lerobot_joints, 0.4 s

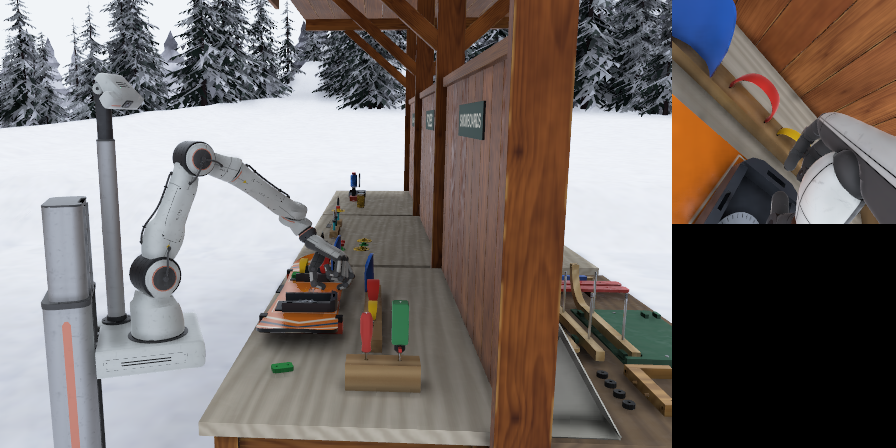R joints -23 16 108 -62 53 58, 628 120 106, -8 -19 -98, 94 -35 -1, 19, tips 23 38 155, 24 95 156, 9 62 105, -14 57 94, -30 55 84. Torso joints 451. Base. Camera 45 -1780 677, 30 94 -17, 95 -30 0
{"j1.pos": -23.2, "j2.pos": 16.3, "j3.pos": 108.4, "j4.pos": -62.3, "j5.pos": 52.6, "j6.pos": 58.2, "grip.pos": 14, "thumb_x.pos": 23.4, "thumb_y.pos": 38.3, "thumb_z.pos": 154.7, "index_x.pos": 24.0, "index_y.pos": 95.0, "index_z.pos": 156.0, "middle_x.pos": 9.2, "middle_y.pos": 62.3, "middle_z.pos": 104.9, "ring_x.pos": -14.0, "ring_y.pos": 57.5, "ring_z.pos": 94.0, "little_x.pos": -30.3, "little_y.pos": 55.1, "little_z.pos": 84.5, "t1.pos": 451.4, "forward.pos": 0.0, "left.pos": 0.0, "turn_left.pos": 0.0}

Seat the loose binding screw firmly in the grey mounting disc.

{"j1.pos": -21.4, "j2.pos": 16.1, "j3.pos": 109.7, "j4.pos": -62.0, "j5.pos": 47.1, "j6.pos": 59.4, "grip.pos": 14, "thumb_x.pos": 23.5, "thumb_y.pos": 38.1, "thumb_z.pos": 154.7, "index_x.pos": 23.7, "index_y.pos": 95.1, "index_z.pos": 155.9, "middle_x.pos": 9.1, "middle_y.pos": 62.3, "middle_z.pos": 105.0, "ring_x.pos": -14.0, "ring_y.pos": 57.5, "ring_z.pos": 94.2, "little_x.pos": -30.1, "little_y.pos": 55.6, "little_z.pos": 84.3, "t1.pos": 451.4, "forward.pos": -0.1, "left.pos": 0.1, "turn_left.pos": 0.0}
